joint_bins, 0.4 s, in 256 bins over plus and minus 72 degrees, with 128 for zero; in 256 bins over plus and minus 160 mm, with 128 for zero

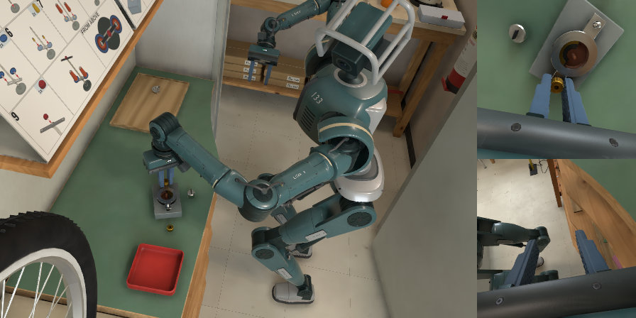R joints 26 109 -29 137 -25 47 -76, 291 -197 91, 9 81 -57, 99 -10 1, 50. L joints 89 47 -76 81 -93 104 157, 529 303 52, -1 1 -100, 82 57 0, 16. Torso joints 276. Base. Camera 361 1105 1009, -2 -70 -72, -99 -8 11

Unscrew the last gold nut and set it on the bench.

128 128 128 128 128 128 128 115 128 128 128 128 128 128 128 72 128 128 128 128
